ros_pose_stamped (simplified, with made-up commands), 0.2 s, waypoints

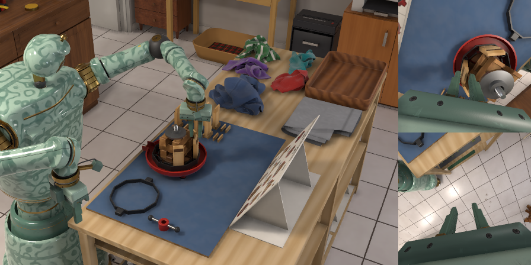R 536 -371 293, 0 1 -100, 95 -30 0, 34. L 564 286 163, 0 1 -100, -95 -31 -1, 20. Base. Camera 1311 -1154 1297, -37 73 -57, 89 46 1
right_pose: {position: {x: 0.5361, y: -0.3706, z: 0.2932}, orientation: {x: -0.806, y: -0.592, z: -0.004, w: 0.003}}
right_gripper: {position: 0.0340}
left_pose: {position: {x: 0.5635, y: 0.2858, z: 0.1634}, orientation: {x: -0.809, y: 0.588, z: 0.002, w: 0.004}}
left_gripper: {position: 0.0200}
base: {forward: 0.0000, left: 0.0000, turn_left: 0.000}

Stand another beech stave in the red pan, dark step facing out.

right_pose: {position: {x: 0.5358, y: -0.3710, z: 0.2932}, orientation: {x: -0.806, y: -0.592, z: -0.003, w: 0.003}}
left_pose: {position: {x: 0.5483, y: 0.3482, z: 0.1876}, orientation: {x: -0.780, y: 0.626, z: 0.004, w: 0.006}}
left_gripper: {position: 0.0191}
base: {forward: -0.0001, left: -0.0005, turn_left: 0.000}
